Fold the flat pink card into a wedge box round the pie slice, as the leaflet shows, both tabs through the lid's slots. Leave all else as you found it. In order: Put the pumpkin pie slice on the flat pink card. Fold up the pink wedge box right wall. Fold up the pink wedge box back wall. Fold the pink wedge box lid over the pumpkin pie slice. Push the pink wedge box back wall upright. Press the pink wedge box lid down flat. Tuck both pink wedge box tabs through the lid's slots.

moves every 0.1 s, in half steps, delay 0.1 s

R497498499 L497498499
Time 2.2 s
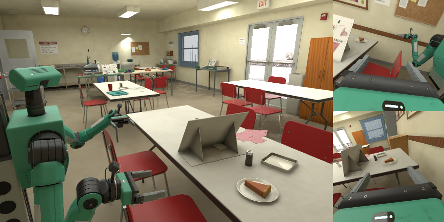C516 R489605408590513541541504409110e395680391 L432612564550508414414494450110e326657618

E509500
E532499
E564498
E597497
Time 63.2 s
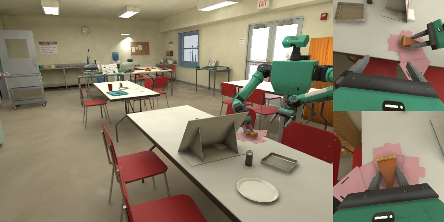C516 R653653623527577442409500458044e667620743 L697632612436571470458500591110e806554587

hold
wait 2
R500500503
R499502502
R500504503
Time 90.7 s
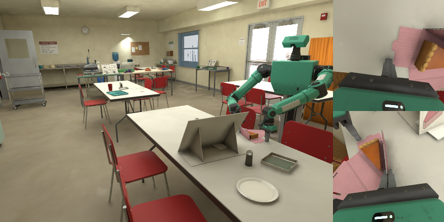C516 R641654639508571430401500489001e662620767 L675659598504600500462502592000e759570613

L502508501
L502498501
hold
hold
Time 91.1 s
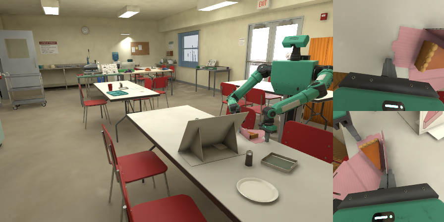C516 R641654639508571430401500489001e662620767 L675658598504600500462502592000e759570613

hold
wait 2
L500500507
L496500512
L497498510
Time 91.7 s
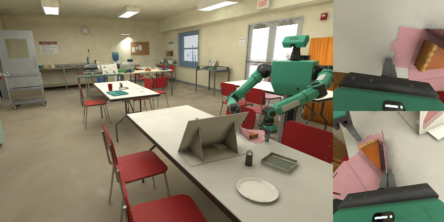C516 R641654639508571430401500489001e662620767 L674659598504600500461502592000e758570613

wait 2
L498498506
hold
L498498506498500506500
L498496506495500514500
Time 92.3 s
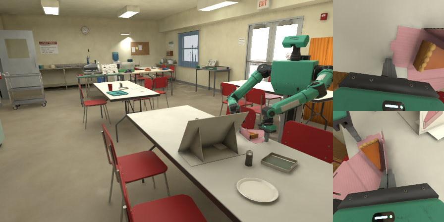C516 R641654639508571430401500489001e662620767 L674659599503600498461503592000e759570612

L498494506496500517500
L498492506496498517500
L497492508496498517500
L497490508496500517500
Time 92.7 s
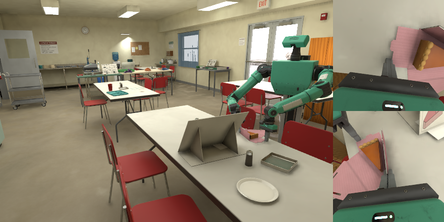C516 R641654639508571430401500489001e662620767 L674658599493600494460503592000e765567607

L497488508496500517500
L497486508496500517500
L496486509496500517500
L496484512496500517500
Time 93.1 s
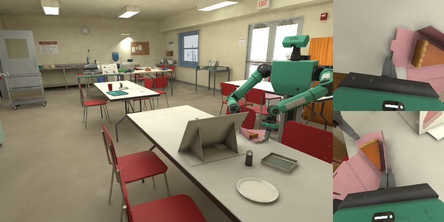C516 R641654639508571430401500489001e662620767 L674656599482598490459502591000e770563602

L496484512496498517500
L493484513496498517500
L493484513496500517500
L493482517496500517500
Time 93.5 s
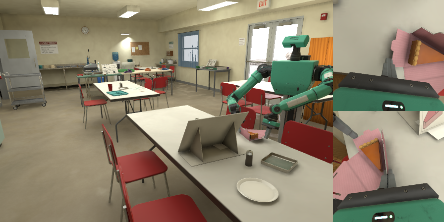C516 R641654639508571430401499489001e662620767 L673653601470594485458501591000e774560600

L492482519494500515500
L493484520495500514500
L494492515499500509500
hold
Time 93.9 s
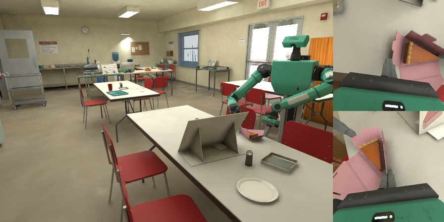C516 R641654639508571430401499489001e662620767 L672649604461590481458501591000e776558598

hold
L499502504
L498502506500500503500
L493500513499500509500e496500502
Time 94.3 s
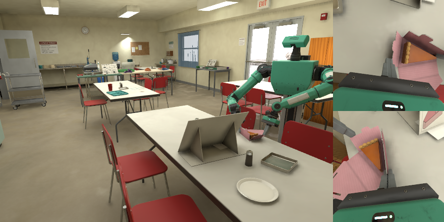C516 R641654639508571430401499489001e662620767 L672649604460590481458500591000e776558598

L488500516495500514500
L483502520495502514500
L479502522496502512500
L482502522497500508500
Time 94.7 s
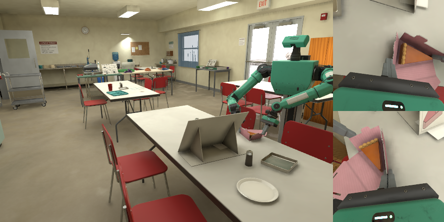C516 R641654639508571430401499489001e662620767 L669649607452585479458500591000e775559599

L489504519
L495502511
hold
L502500501
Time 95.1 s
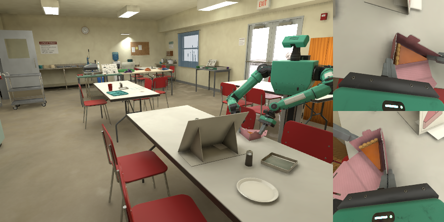C516 R641654639508571430401500489001e662620767 L667649610451584478458500591000e773560600

hold
L506500502
L535500510501510491500
L564500521504520481500
L564502534505522476500e511470491
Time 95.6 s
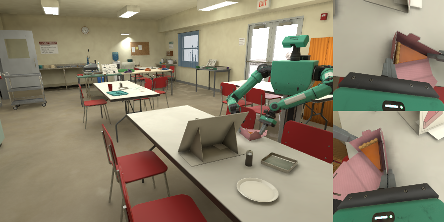C516 R641654639508570430401500488001e662620767 L671650611453586480463501593000e777558598

L551506549505522476500e497476500
L530508565505524476500e476488513
L517510576506524475500
L511514581504522473500
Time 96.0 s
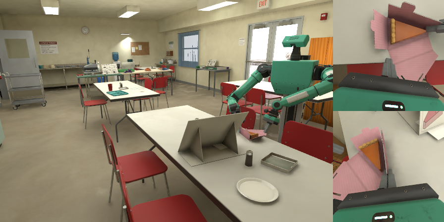C516 R641654639508570429401499489001e662620767 L681651623467594490480503598000e773554600

L509510580503522475500
L508512582505522476500
L509510580505522476500
L509510580505524476500
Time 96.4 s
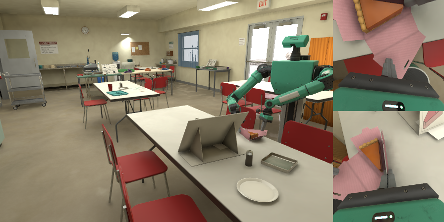C516 R641654639508570429401500489001e662620767 L682654641484599497497502600000e763556607

L510510579505522476500
L510510569505518479500
L506506553503514485500
L503502530501510491500
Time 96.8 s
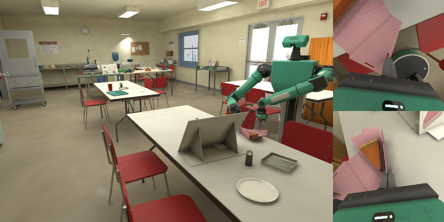C516 R641654639508570429401500489001e662620767 L684656657501600501512499599000e754559615

L503500510
hold
hold
hold
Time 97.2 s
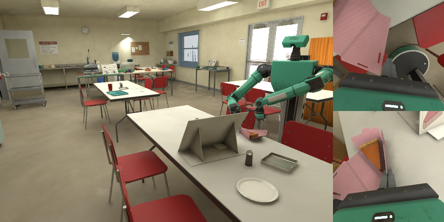C516 R641654639508570429401500489001e662620767 L684657659503600501515498599000e754560615

hold
hold
L501500498
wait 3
L501510498500498500500
L502520494
L500514486
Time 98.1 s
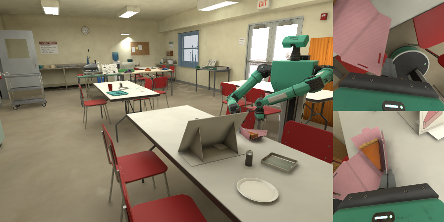C516 R641654639508570429401500489001e662620767 L684658659504600501514498599000e753561616

L500504480
L500500486
hold
hold
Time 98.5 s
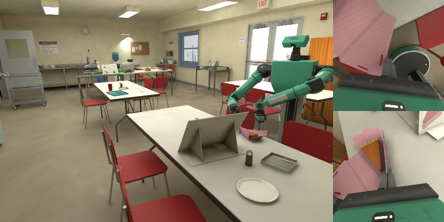C516 R641654639507570429401499489001e662620767 L684660656504600502514498599000e754562615

hold
L498496496498498506500
L498494496499500512500e510488490
L499492494501500516500
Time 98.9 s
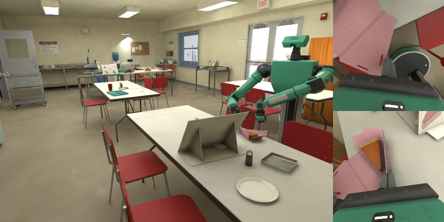C516 R641654639507570429401499490001e662620767 L684659656499600502514498599000e755561614

L499492494501502516500
L501488496501502516500
L501482496502502514500
L499476494501504513500
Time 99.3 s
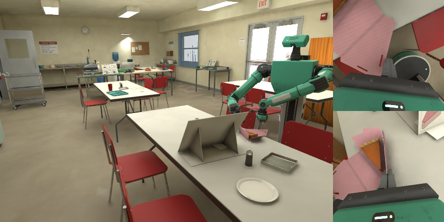C516 R641654639507570429401499490001e662620767 L684657656489599504516498599000e759558610

L497470493501504513500
L494462491501504516500
L492454487501506516500
L487450481502508514500
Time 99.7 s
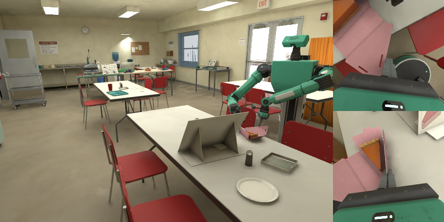C516 R641654639507570429400499490001e662620767 L683650654479598505520499598000e764554606

L479450475502508514500
L472452467502508514500
L468458462502508514500e517488487
R506512502 L463470459502508514500e515496489
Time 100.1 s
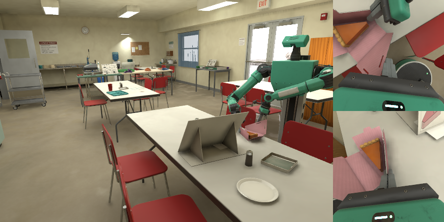C516 R640654639506570429400499490001e662620767 L677640649470595509527499596000e768551603

L463478459502508514500
R506510502 L478488472
hold
L501498498499500502500
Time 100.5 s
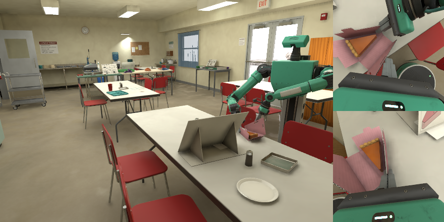C516 R641654639507570429401499490001e662620767 L671637643465593512530499595000e770552602

L501498498
L503498502499502502500
L518488523501510508500
L533478540503520517540
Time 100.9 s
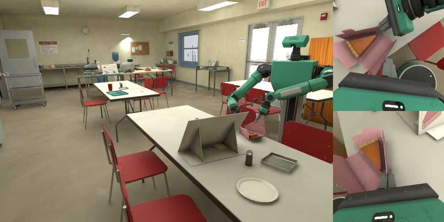C516 R641654639507570429401499489001e662620767 L673636645463592513534500594000e772551600

L541480522502524521540
L542488493502524521540
L541496463504524522540
L541502446505524521534e580522467
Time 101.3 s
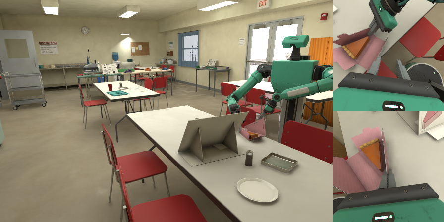C516 R641654639507570429401499489001e662620767 L681633645452585523550505586067e785553593

L543508440503524520500
L540510445502524521500
L536520452504524522500
L532530459502524521500
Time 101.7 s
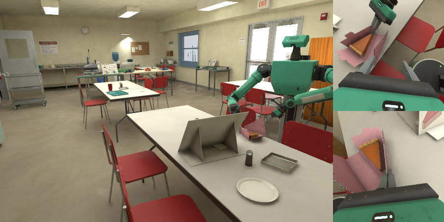C516 R641654639507570429401499489001e662620767 L690636633445576535564512576080e803561588

L525538471502520518500
L516538484502516514500
L507524493501510508500
L503508500
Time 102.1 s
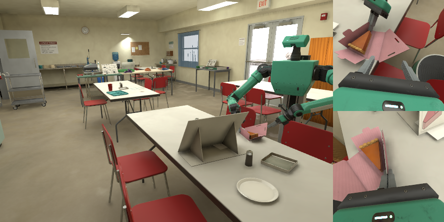C516 R641654639507570429401499489001e662620767 L694644629442569543571518568080e811574589

hold
hold
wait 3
L499498502
hold
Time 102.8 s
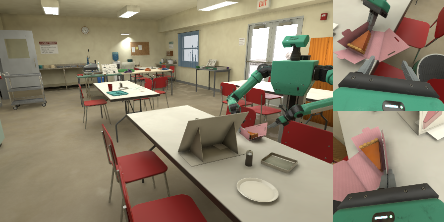C516 R641654639507570429401499489001e662620767 L694644629442569543571518568080e811574589

hold
L502500501
hold
L497510505
L485530511501502498500
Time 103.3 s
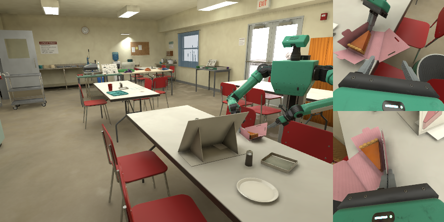C516 R641654639507570429401499489001e662620767 L693645629442569543571518568080e811574589

L472532519501504498500
R503512502 L461516524
L456502517500500500494
L455496505
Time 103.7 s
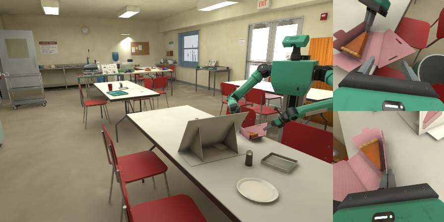C516 R641654639507570429401499489001e662620767 L685649633443570544573517566074e802579592

L460494494500500500470
L470496491
L480500493499500502460
R504510501
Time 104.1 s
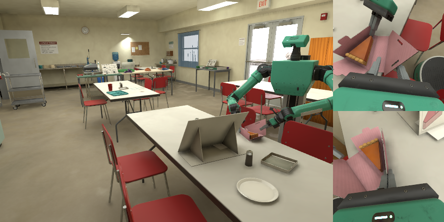C516 R641654639507570429401499489001e662620767 L678649632443569545573517566023e796580594

L497500500
L500500500498498499487
hold
hold
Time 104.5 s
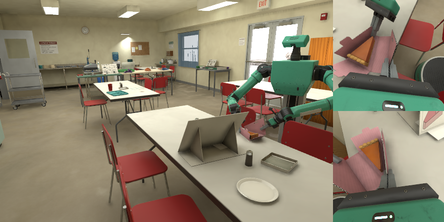C516 R641654639508570429401499489001e662620767 L677649632443570543572518567002e796580594

hold
hold
L498486499506502495500
L495474494510502490500
L488468489512502487500
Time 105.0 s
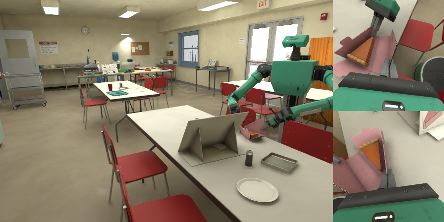C516 R641654639508570429401499489001e662620767 L677647631445570546573514567002e795579594

L483466486514500488500
L480466480514500488500e467490508
L475470477514500488500e459490513
L470476474515500486500
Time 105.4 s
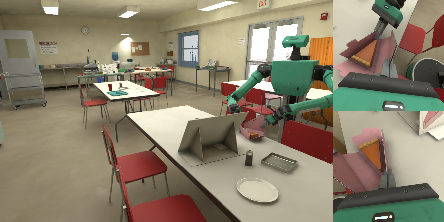C516 R641654638507570429401500489001e662620767 L673641628453571553574499567002e788577596

L468482472513498485500
L468488472512498487500
L470494473510498490500
L482498484506498495500
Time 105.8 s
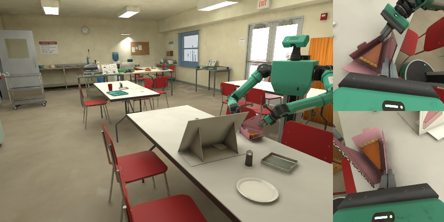C516 R641654638507570429401500489001e662620767 L667637622462570561573483566002e777577601

R502512501
hold
R502510501
L498502499499498502529
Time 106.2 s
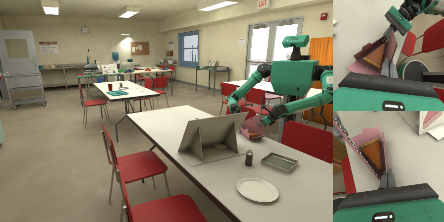C516 R641654638507570429401500489001e662620767 L665637620463570562573480566002e775577602

L496504495497490500500
L496508492498482499540
L500506490500476497528
L503504490503472495500
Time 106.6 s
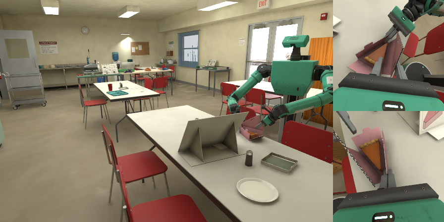C516 R641654638508570429401500489001e662620767 L665638619458570557566480572052e778576600

L503502490506470495500
L501502488506468495500
L501502491505468493500
L501502491505470493525
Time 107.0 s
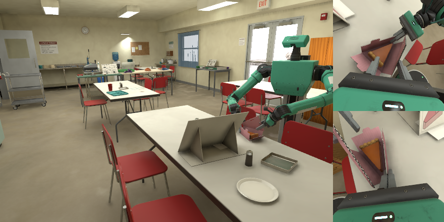C516 R641654638508570429401500489001e662620767 L665639617448570549547475585053e783575597

L502506484505468496500
R500512503 L503508478505466496514
L506508482505470496500
L504504488506474495500
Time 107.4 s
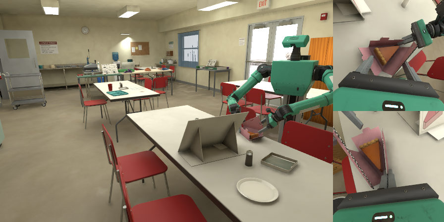C516 R641654638508570429401500489001e662620767 L665640613440570538524470592088e787572595

L504506491506478495500
L506506492508478496512
L507506490508474496500
L507508487511470495500e498472496
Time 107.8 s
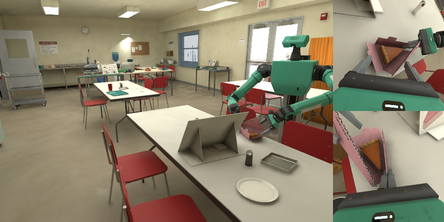C516 R641654638508570429401500489001e662620767 L666642610436570530503464593100e788568594

L504510491517474490500e494488501
L501510496524482487500e491514506
L500512500527488487500
L500510500525490489482
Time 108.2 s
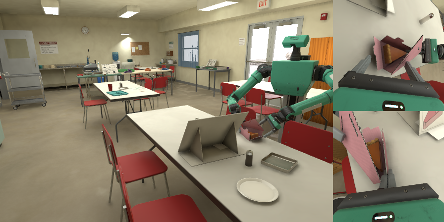C516 R641654638508570429401500489001e662620767 L667644609436571530487452587100e787568594

L496508499521488495500
L490508500517486500500
L489506502516486502500
L489506502514488500487
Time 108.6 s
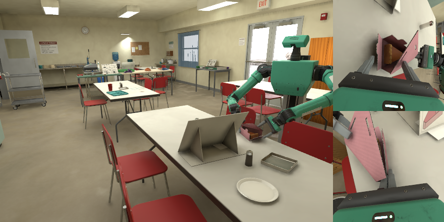C516 R641654638508570429401500489001e662620767 L665646609435567535477438575082e787573595

L490502503509490501500
L490498503505492503488
L491498506505492503500
L493500507506492502500
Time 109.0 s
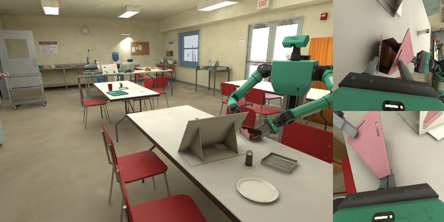C516 R641654638508570429401500489001e662620767 L663646609432564535474434570057e786575596

hold
L498500503500498500500
L499498502
hold
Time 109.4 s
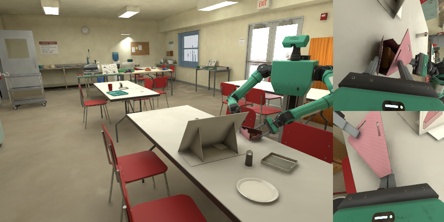C516 R641654638508570429401500489001e662620767 L662646610430563534472433568057e786575596

L500498503500500500490
L499496504503502500490
L497494508507502497490
L496494509508502496490
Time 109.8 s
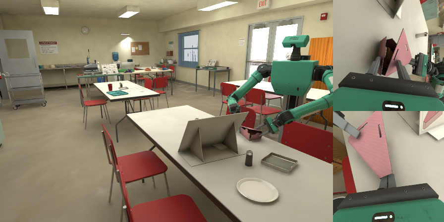C516 R641654638508570429401500489001e662620767 L662646611431563535472431567040e786576596

L497494510507502497494
L497494508
hold
hold
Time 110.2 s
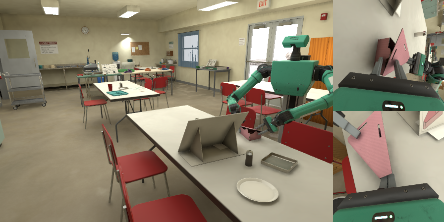C516 R641654638508570429401500489001e662620767 L661645612432563538471429565034e785576597

hold
L499500502
L499504502
L499506502
L499506502
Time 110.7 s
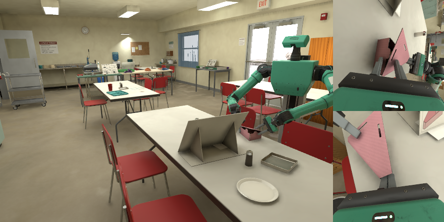C516 R641654638508570429401500489001e662620767 L661645612432563538471429565034e785577597

L499508502501500498500
R503510502 L499508502
L500508500500500500500
L500510500
